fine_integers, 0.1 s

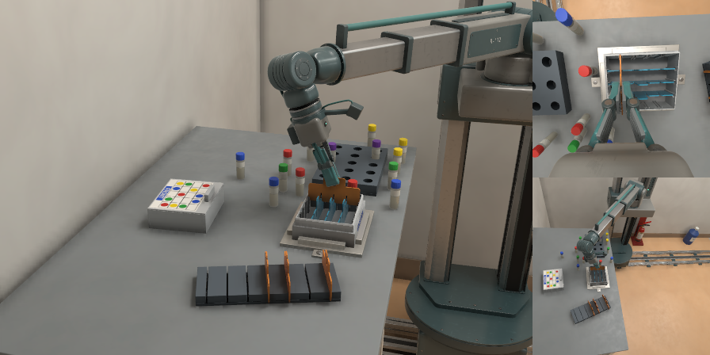R 688 -391 97, 1 38 -93, 100 -3 0, 1. Base. Camera 1866 -237 635, -88 -22 -41, -24 97 0
68786,-39142,9689,-20436,-19824,-4034,127,0,0,0

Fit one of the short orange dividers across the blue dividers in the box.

68787,-39142,7089,-20454,-19831,-4023,0,0,0,0
